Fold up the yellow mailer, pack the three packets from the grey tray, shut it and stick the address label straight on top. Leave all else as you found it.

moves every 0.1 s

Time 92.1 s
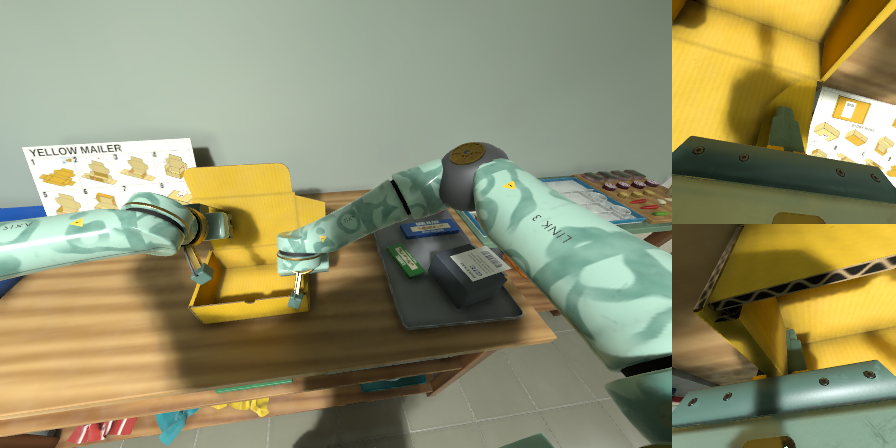C542 R480624346493590543401500484009e547538324 L432589349488571569402501482000e382537267 E487542

L499500500500500500500
L496500489497500494500
L493500483495500489500
L488500480492501486500
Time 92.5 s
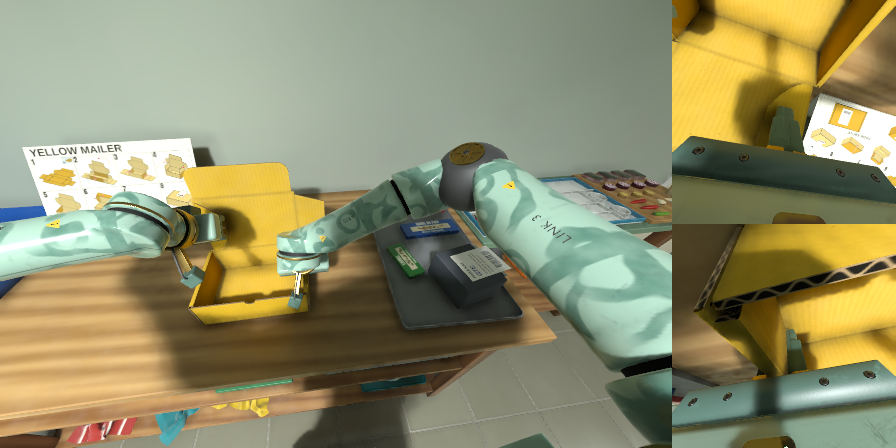C542 R480624346493590543401500484009e546538324 L431589346494574567402508482000e380537264 E487542

L484500480490502484500
L483500480489503483500
L480499479490503484500
L472499475491503487500
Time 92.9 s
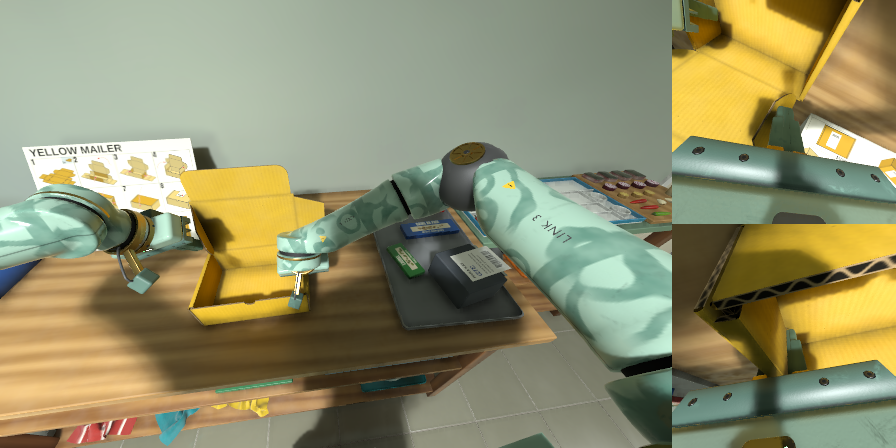C542 R480624345493590543401500483009e547538324 L423589336516582555406530483000e372537250 E487542

L471503470491503494519
L484513468491502505500
L502523469491501516537
L516528472492501524500e510494528
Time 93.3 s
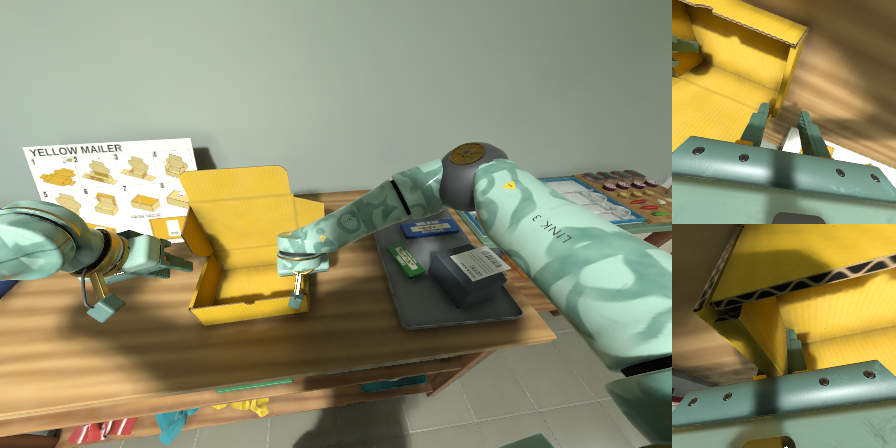C542 R480624345493590543401500483009e547538324 L419596323509590544403518482040e369537242 E487542

L518524478494500524500
L511513489498500515500
hold
hold
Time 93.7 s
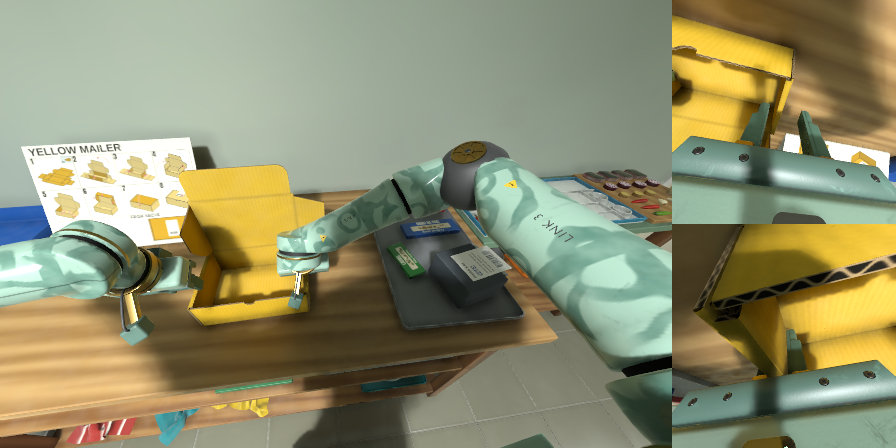C542 R480624345493590543401500483009e547538324 L423600318492591541402500482040e373535251 E487542

L500500499
L500507503
L500523510
L499538516499500500497
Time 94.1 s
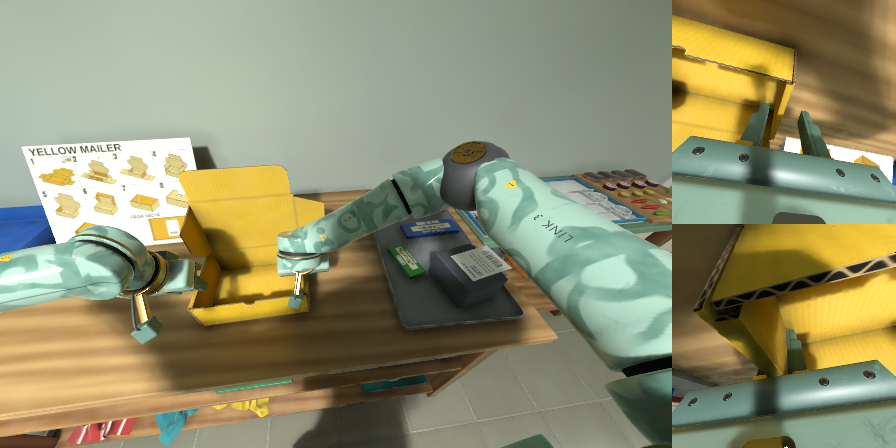C542 R480624345493590543401500483009e547538324 L423606321493591540402500482039e373537253 E487542

L500544519
L500538516
L500521509
hold
